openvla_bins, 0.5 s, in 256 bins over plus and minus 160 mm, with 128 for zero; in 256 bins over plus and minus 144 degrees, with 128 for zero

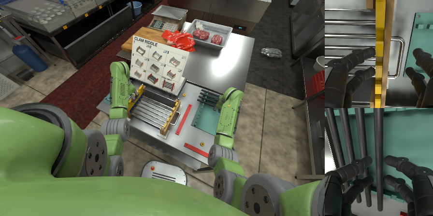R 398 -15 844, 17 17 97, -41 91 -9, 18, tips 18 -17 146, 18 17 147, -18 17 147, -18 -17 147. L -209 -68 820, 3 50 87, -89 -38 25, 59, tips 18 62 148, 18 -13 146, -18 -13 146, -18 56 149. Base. Head 13 60. Camera 784, 0 -50 -87

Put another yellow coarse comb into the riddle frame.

128 128 128 128 128 128 36 128 128 128 128 128 128 128 128 128 128 128 128 128 134 139 128 128 128 128 128 134 127 128 128 128 128 128 128 128 138 126 128 128 128 128 128
